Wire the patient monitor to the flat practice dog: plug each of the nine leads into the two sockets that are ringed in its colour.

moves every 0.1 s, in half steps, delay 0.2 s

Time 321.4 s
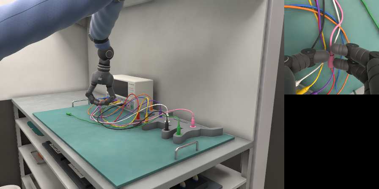C511 R451571534484598510403482517003t500485659i515507660m485513661e482454420

R566506509502564504500t500509495m500492496e526538472
R554510513500562506500t500510495e522536482
R540510517500556504500
R526510518500546504500t500511494i500491495m500491495
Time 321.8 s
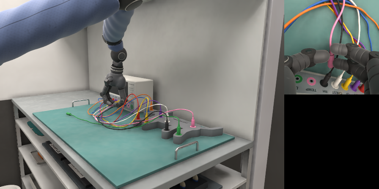C511 R466572536486597518423478560002t500485659i515507661m485513661e487462413

R516508514502534502500
R508504508502522500500t500512493i500490494m500490495
R502500502i500489494
Rt500513492m500489494
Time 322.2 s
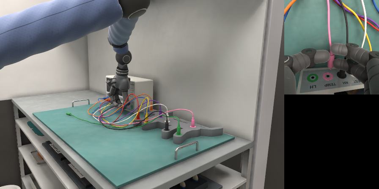C511 R471575539489597522442476578002t500485659i515507661m485513661e489466413

Ri500488493
Rt500514492m500488494
R498498500t500514491
R502498502500502500500
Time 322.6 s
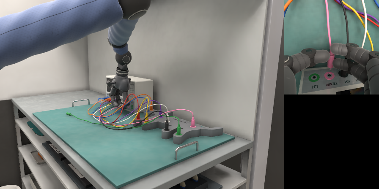C511 R471575539489597522442476578002t500485659i515507661m485513661e489466413

R506498506t500515490i500487492m500487493
R510498508500502500500
R510498510
R510498510
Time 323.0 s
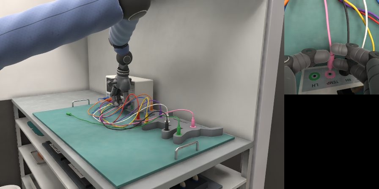C511 R473575540489597522443476579001t500486659i515507661m485512661e489467414

R510496510e498500510
R510496508e498500508
R510496508t500516490i500486492e498502508
R512496510t500518488i500485490m500485491
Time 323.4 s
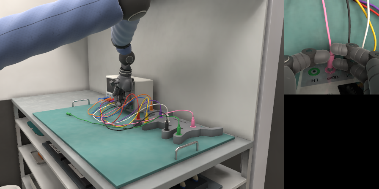C511 R475575542489597522443476579001t500486659i515507661m485512661e489466416

R512496510t500519488i500484490m500484491
Rt500519487i500483489
R506496506m500483490
R502496504t500520486
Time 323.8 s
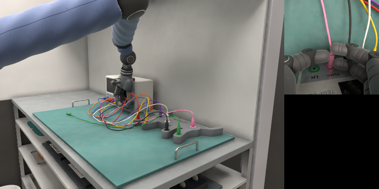C511 R477575543489597522443476579001t500486659i515507661m485513661e488466417

R500496502
R500496502500502500500
hold
hold
R498496500
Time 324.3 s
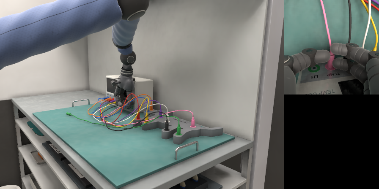C511 R477575543490597522444476579001t500486659i515507661m485513661e489466416

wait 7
Ri500482489
Rt500517488i500485490m500485491
R500498500t500507494i500497495m500495495
R500498502t500495499i500510498m500505498
Rt500492501i500514499m500508499
Rt500490501i500514500m500508500
